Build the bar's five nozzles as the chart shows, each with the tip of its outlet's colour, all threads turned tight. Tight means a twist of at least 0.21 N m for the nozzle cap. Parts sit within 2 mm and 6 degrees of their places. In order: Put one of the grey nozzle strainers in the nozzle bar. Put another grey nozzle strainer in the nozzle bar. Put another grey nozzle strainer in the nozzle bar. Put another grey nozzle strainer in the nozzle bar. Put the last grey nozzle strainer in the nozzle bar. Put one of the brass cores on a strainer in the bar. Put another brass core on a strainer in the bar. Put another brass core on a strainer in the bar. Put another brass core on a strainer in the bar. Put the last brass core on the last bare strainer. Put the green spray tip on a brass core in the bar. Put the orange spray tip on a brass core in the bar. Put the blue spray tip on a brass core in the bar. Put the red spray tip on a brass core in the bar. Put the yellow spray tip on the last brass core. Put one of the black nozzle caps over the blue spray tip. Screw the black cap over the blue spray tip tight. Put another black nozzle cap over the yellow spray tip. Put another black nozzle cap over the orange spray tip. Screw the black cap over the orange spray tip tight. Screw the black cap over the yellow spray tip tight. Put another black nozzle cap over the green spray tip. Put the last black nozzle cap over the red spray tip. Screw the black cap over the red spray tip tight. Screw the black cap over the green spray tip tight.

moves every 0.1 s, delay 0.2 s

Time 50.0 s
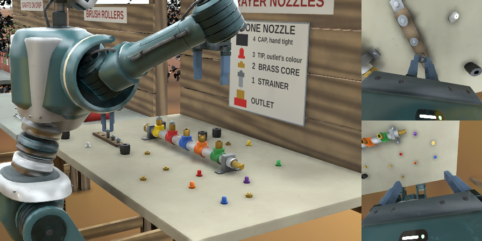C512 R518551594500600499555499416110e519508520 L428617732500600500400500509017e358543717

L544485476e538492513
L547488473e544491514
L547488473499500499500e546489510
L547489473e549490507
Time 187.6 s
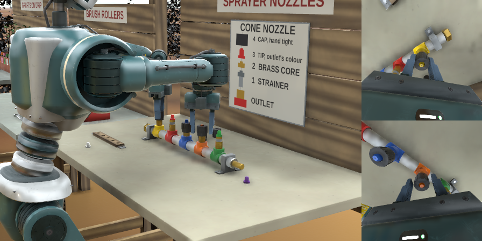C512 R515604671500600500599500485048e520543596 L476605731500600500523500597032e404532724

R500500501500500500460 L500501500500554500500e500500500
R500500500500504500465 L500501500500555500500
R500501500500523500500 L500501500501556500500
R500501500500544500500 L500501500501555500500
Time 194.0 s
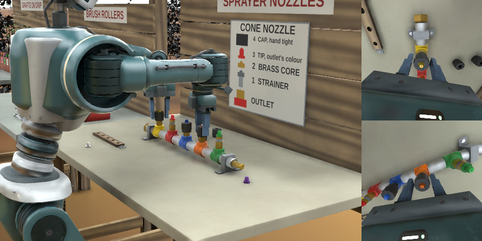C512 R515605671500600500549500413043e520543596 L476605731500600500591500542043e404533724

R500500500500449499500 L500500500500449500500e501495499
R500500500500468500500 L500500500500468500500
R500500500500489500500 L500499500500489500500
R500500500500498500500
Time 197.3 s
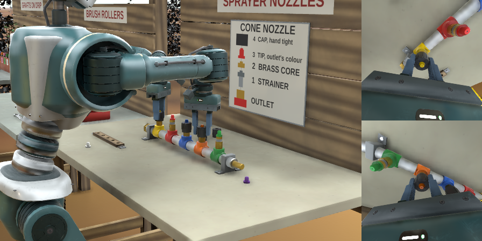C512 R515605670500600499409501541032e519541597 L476606731500600500451499413032e403536725

R501500502501555500500 L502500499501556499500
R501500501501555500500 L501500499501555499500e500499500
R501500501501555500500 L501500499500555499500
R502500501501555500500 L501500499500555499500
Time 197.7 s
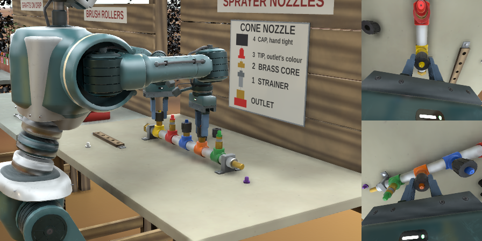C512 R515606671500600499468501595032e519540597 L476606732499600500403499477032e404536725

R502500501501555500500 L501500499500555499500
R501500501501556500500 L501500499500555499500
R501500501501556500500 L500500499500555499500e499498500
R501500500501551500500 L500500499500552499500
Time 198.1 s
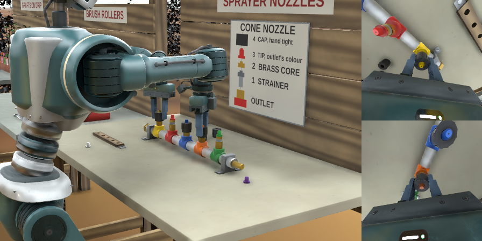C512 R515606671500600499547501588032e519540597 L476606732500600500417500555032e404537725

R501500500501532500500 L500500499500533500500
R501500500501512500500
hold
hold
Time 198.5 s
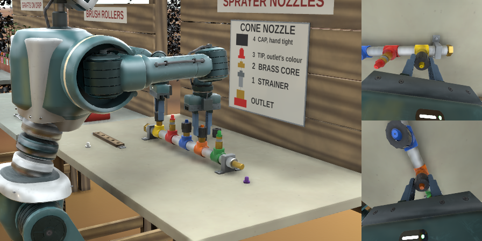C512 R515606671500600499593500538032e519540597 L476606731500600500470500596032e404536725

R501500500500500500511 L500500499500500500511
hold
hold
hold
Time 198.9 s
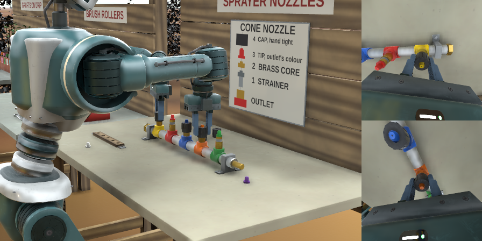C512 R515606671500600499593500536037e519540597 L476606731500600500472500596034e404536725

R500500500501488500500 L500500501500488499500
R500500500501466500500 L500500501500466499500
R500500500500450500500 L500500500500450500500
R499500500500446499500 L500500500499446500500
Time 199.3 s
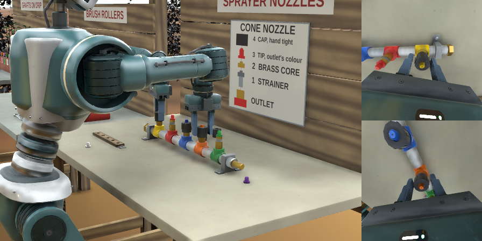C512 R515606671500600500591500542043e519540597 L476606731500600500465500594043e403537725

R499500500500445499500 L500500500499445500500
R500500500500445500500 L500500500500445500500e501497500
R501500500500445500500 L500500500500445500500
R500500500500445499500 L500500500500445500500
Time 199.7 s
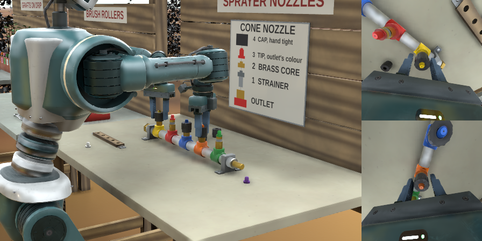C512 R515606671500600500535500594043e519541597 L476606731500600500410500543043e403537725

R500501500500445499500 L500500500500445500500
R500500500500445500500 L500500500500445500500e501495499
R500500500500445500500 L500500500500445500500
R500500500500445500500 L500499500500445499500
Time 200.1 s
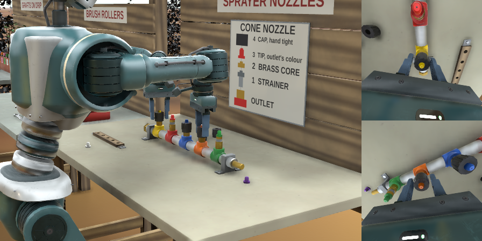C512 R515606671501600500455500589043e519541597 L476606731500600500407500463043e404536725

R500499500500445500500 L500499500500445499500
R500500500500445500500 L500501500499445500500
R500500500500445500500 L500501500499445500500
R500501500500445499500 L500500500500445500500e501496500
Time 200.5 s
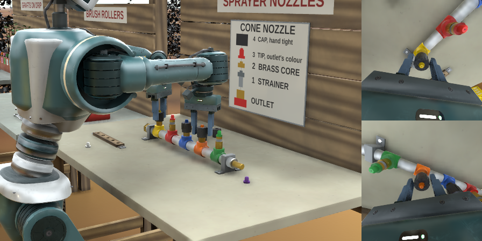C512 R515606671500600500404500528043e519542597 L476606731500600500464501407043e404535725

R500500500501445499500 L500500500500445500500
R500500500501445500500 L500500500500445500500
R500501500500445500500 L500501500500445500500
R500500500500445500500 L500500500500445500500
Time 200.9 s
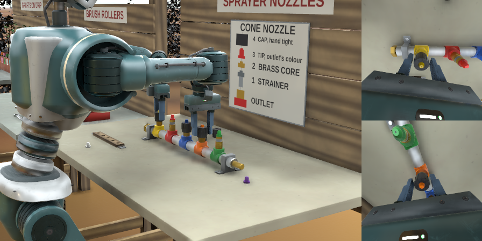C512 R515606671501600500414501448043e520542596 L476606731500600500544500410043e404534725

R500499500500445500500 L500500500500445500500e500495499
R500500500500446499500 L500500500500445500500
R500500500500445499500 L500499500500445500500
R500499501500445500500 L500500500499446500500
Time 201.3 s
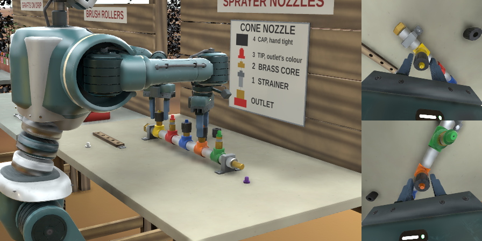C512 R515606671500600500480500402043e520543596 L476606731500600500596500471043e404534725

R500500500500445500500 L500500500500446499500
R500501500500445499500 L500500500500445500500
R500500500500445499500 L500500500500445500500e501497500
R500500500500445500500 L500500500499445500500
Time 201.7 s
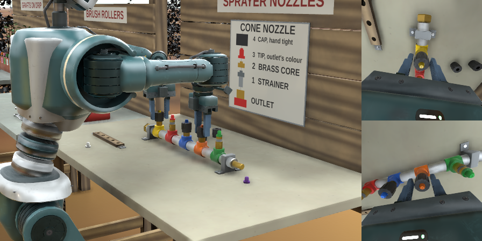C512 R515606671500600500558501418043e520543596 L476606731500600500586500550043e404533724

R500501500500457500500 L500500500500457500500
R500501500500479500500 L500501500500479500500
hold
hold
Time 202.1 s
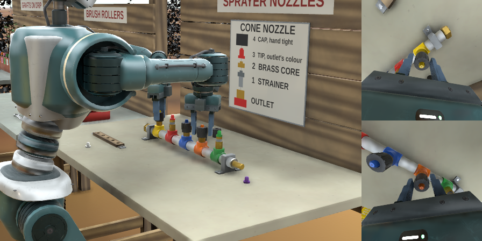C512 R515606671499600500598501480043e520543596 L476606731500600500528500596043e404533724

hold
R500500500500501499460 L500500500500500500460
R500500500500500499460 L500500500500500500460
R500500500500500500460 L500500500500500500460
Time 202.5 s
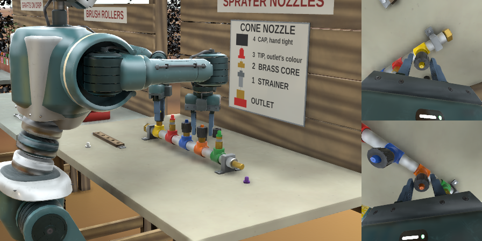C512 R515606671500600500599500485043e519543596 L476606731500600500524500597043e404533724

R500500500500504500466 L500500500500504500500
R500500500500523500500 L500500500500523500500
R500500500500543501500 L500500500500543500500e499500500
R500500500500553501500 L500500500500553500500
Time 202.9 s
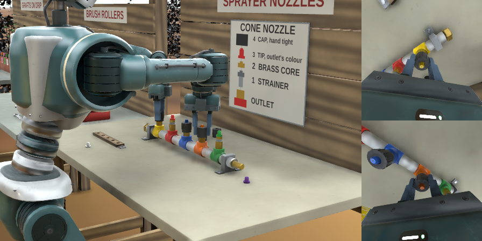C512 R515606671500600500598500479032e519543596 L476606731500600500530500596032e404533724

R500500500500555501500 L500500500501555500500
R500500500500555501500 L500500501501555500500
R499500500500555501500 L500500501501555500500e501500500
R499500500500555501500 L500500501501555500500
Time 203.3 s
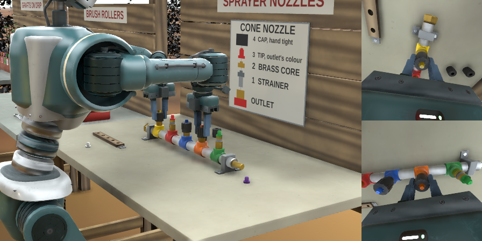C512 R515606671501600500555500416032e519543597 L476606731500600500588500547032e404534725

R499500501501555501500 L501500501501555500500
R499500501501555501500 L501500501501555500500
R499500501501555501500 L501500501501555500500
R499500501501555501500 L501500501501555500500e501500500
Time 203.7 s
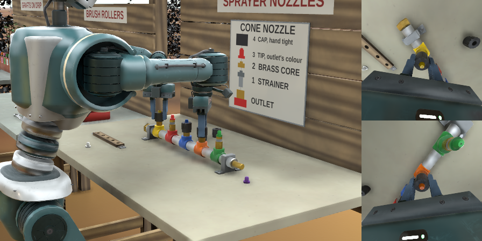C512 R516606671501600499476499403032e519543597 L476606731500600499595500467032e404534725

R499500502501555501500 L502500501501555500500
R500500502501555501500 L502500501501555499500
R500500502501555501500 L502500500501556499500
R500500502501555500500 L502500500501556499500e501500500
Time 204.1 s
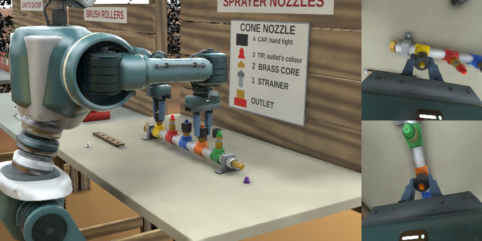C512 R515606670500600499412500452032e519543597 L476606731499600499541500409032e404535725

R500500502501556500500e501497499 L502500500501555499500e500499500
R500500502501556500500 L502500500501555499500
R501500502501555500500 L502500499501555499500
R501500502501555500500 L502500499501556499500
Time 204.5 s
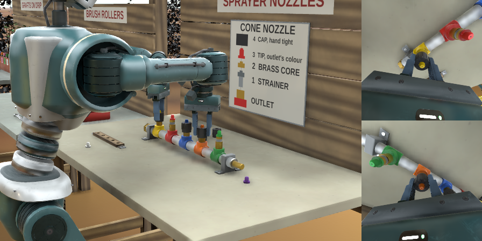C512 R515606670500600499405500532032e519542597 L476606731499600500461499408032e404535725

R501500502501555500500 L502500499501556499500e500499500
R501500502501555500500 L502500499500555499500
R502500502501555500500 L501500499500555499500
R502500501501555500500 L501500499500556499500
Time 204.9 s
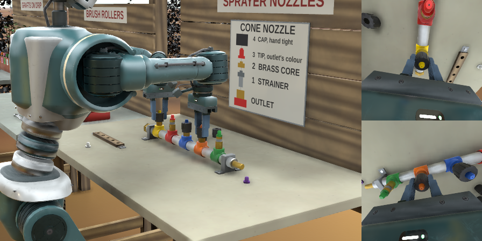C512 R515606671500600499459501591032e519542597 L476606732499600500406499466032e404536725

R502500501501555500500 L501500498500555499500
R502500501500556500500 L501500498500555499500e499499500
R502500501500556500500 L500500499500555499500
R501500500500555500500 L500500499500556499500
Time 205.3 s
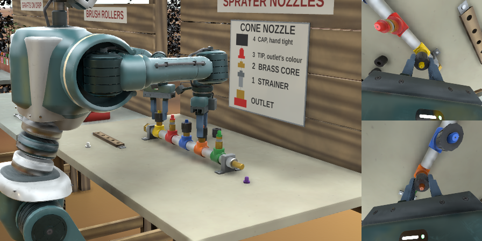C512 R515606671500600499538501592032e519542597 L476607732499600500411499546032e404537725

R501500500500551500500 L500500499500552499500
R501500500500533500500 L500500499500532499500
L500500499500511499500
L500500499500502500500
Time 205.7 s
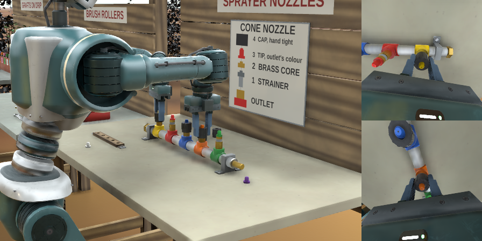C512 R515606671500600500591500540032e519541597 L476607732500600500468500595032e404537725

hold
hold
R501500500500500500511 L500500499500500500511
hold
hold
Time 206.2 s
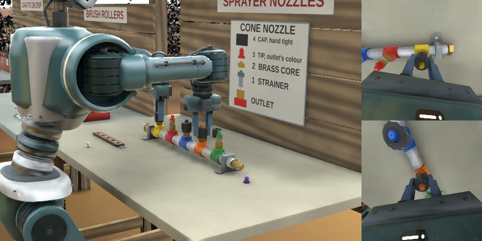C512 R515606671500600500593500536032e519541597 L476607731500600500472500596032e403538725

hold
R499500500500496500500 L500500501500496500500
R499500500500478500500 L500500500500478500500
R500500500500459500500 L500500500500458500500e500497500
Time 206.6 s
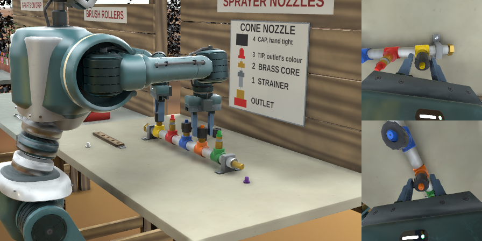C512 R515606671500600500593500536043e519541597 L476607731500600500472500596043e403538725

R500500500500450500500 L500500500500449500500
R500500500500448499500 L500500500500448499500
R500501500500447499500 L500501500500448499500e499498499
R500499500500447500500e501500499 L500500500499447500500
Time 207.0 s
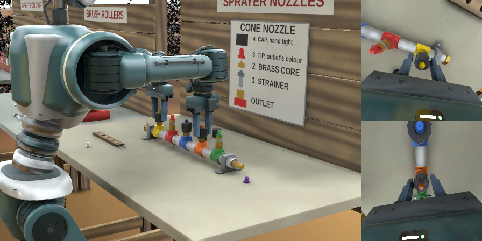C512 R515606671500600500564500577043e519541597 L476606731500600500428500570043e404537725

R500499500500448500500 L500499500499448500500
R501499500501448500500 L500498500500448500500
R500502500500447500500 L499501500500447500500
R500500500500447500500 L500500500500447500500
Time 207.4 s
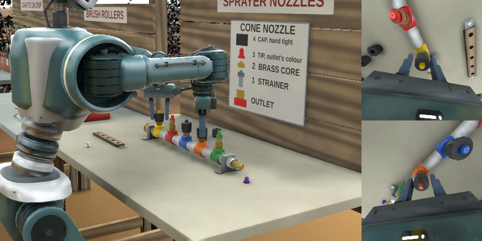C512 R515606671500600500490500600043e519541597 L476606731500600500400500499043e404536725

R499500500500448499500 L500500500500448500500
R500500500500448499500 L500500500500448499500
R500500500500448500500 L500500500500447499500
R500500500500447500500 L500500500499447500500e501497500
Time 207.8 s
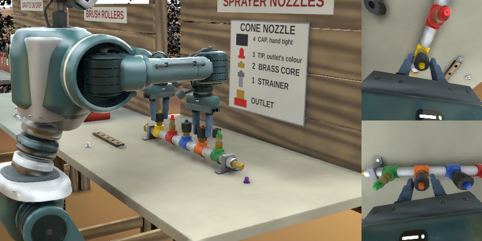C512 R515606671500600500429500571043e519542597 L476607731500600500424500436043e404536725

R500500500500447500500 L500500500499448500500
R500500500500451500500 L500501500500451500500
R500500500500470500500 L500501500500469500500
R501500500500489500500
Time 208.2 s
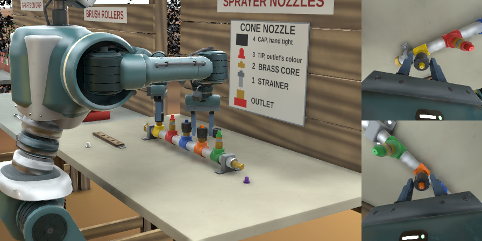C512 R515606671500600500401500490043e519542597 L476606731500600500501500400043e404535725

hold
R500500500
hold
hold
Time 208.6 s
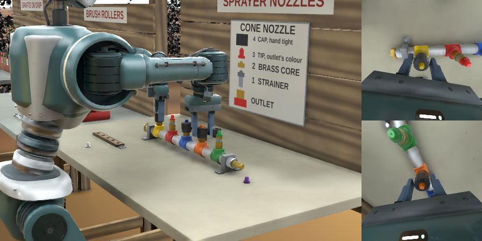C512 R515606671500600500407500463043e519542597 L476607731500600500528500404043e404535725

R500500500500500500460 L500500500500500500460
R500500500500500500460 L499500500500500500460
R500500500500500500463 L499500500500500500462
R501500500501504499500 L500500500500504500500
R501500500500523499500 L500500500500522500500
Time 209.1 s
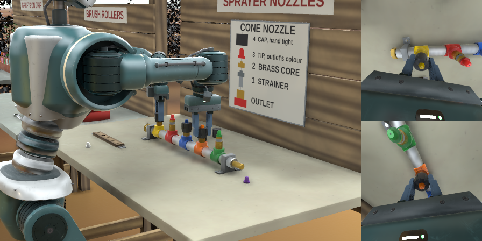C512 R515606671499600500407499463033e519542597 L476607731500600500528500404033e404535725

R501500500500542500500 L500500500500542500500e501500500
R501500500500551500500 L500500500500551500500
R500500500500553500500 L500500500501553500500
R500500500500553500500 L500500500501553500500
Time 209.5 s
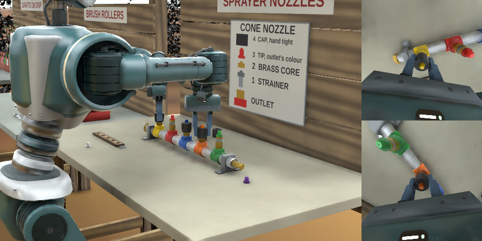C512 R515606671500600500400500495032e519542597 L476607731500600500496500400032e404536725

R500500500500553500500 L500500500501554500500e500500500
R500500500500552500500 L500500500501552500500
R500500500500549500500 L500500501501549500500
R500500500500540501500 L500500501501540500500
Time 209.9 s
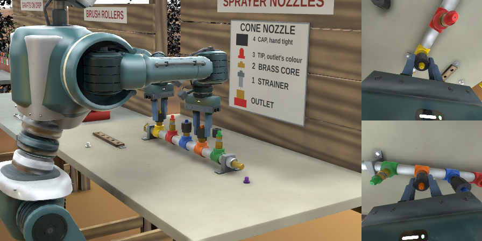C512 R515606671500600500426500568032e519542597 L476607731500600499426500433032e404536725

R500500500500532501500 L500500501501532500500
R500500501500529500500 L501500500501529499500
R499500501500528500500 L501500499500528499500e500499500
R499500501501528500500 L501500500500528500500
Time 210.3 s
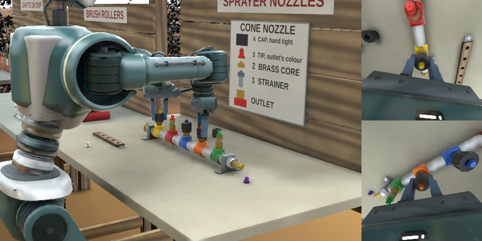C512 R515606671500600500472500596033e519542597 L476607731500600500402499481032e404537725

R499500501501526500500 L501500500500527500500
R499500501501518501500 L501500500500519499500
hold
hold
